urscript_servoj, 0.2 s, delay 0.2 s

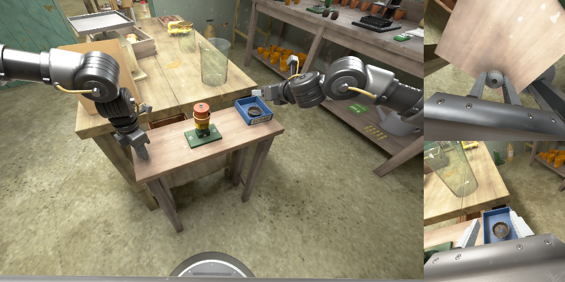R joints 86 43 -82 106 -44 -36 -66, 696 -190 138, 80 29 -52, 34 -94 0, 66. L joints 112 33 -121 114 -66 10 127, 484 248 27, -1 0 -100, -65 -76 1, 35. Torso joints 607. Camera 129 1 500, 65 1 -76, 1 -100 0
servoj([1.4980, 0.7494, -1.4379, 1.8447, -0.7735, -0.6357, -1.1478]) # right
rq_move(102) # right
servoj([1.9553, 0.5758, -2.1148, 1.9951, -1.1437, 0.1672, 2.2253]) # left
rq_move(174) # left
set_torso([0.607])

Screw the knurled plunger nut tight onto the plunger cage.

servoj([1.4958, 0.7510, -1.4382, 1.8437, -0.7695, -0.6346, -1.1513]) # right
servoj([2.1469, 0.5525, -2.0352, 1.9665, -1.2490, 0.3959, 2.4238]) # left
rq_move(255) # left
